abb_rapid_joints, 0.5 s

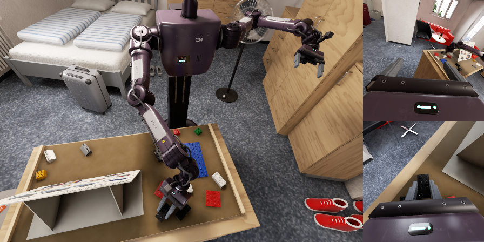R joints 65 10 -61 38 -40 -70 -56, 742 -221 54, 44 -52 -73, -77 -64 0, 30. L joints 90 136 -81 108 -37 57 -99, 339 527 361, 81 -51 -29, -46 -86 23, 110. Torso joints 732. Base. Camera 888 -215 781, -62 16 -77, 20 98 5
T_ROB_R: MoveAbsJ [64.8,9.6,-61.1,37.9,-39.8,-69.7,-56.1], vmax, fine, tool0;
T_ROB_R: g_MoveTo 30.2;
T_ROB_L: MoveAbsJ [90.4,135.9,-81.0,107.9,-36.8,57.3,-99.1], vmax, fine, tool0;
T_ROB_L: g_MoveTo 110.0;
Set_torso [732.5];
Set_base [0.0,0.0,0.0];

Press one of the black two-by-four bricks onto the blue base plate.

T_ROB_R: MoveAbsJ [55.4,18.1,-56.0,69.8,-56.7,-76.9,-49.3], vmax, fine, tool0;
T_ROB_R: g_MoveTo 0.0;
T_ROB_L: MoveAbsJ [90.4,135.8,-81.1,107.9,-36.8,57.3,-99.1], vmax, fine, tool0;
Set_base [-0.1,0.0,0.0];
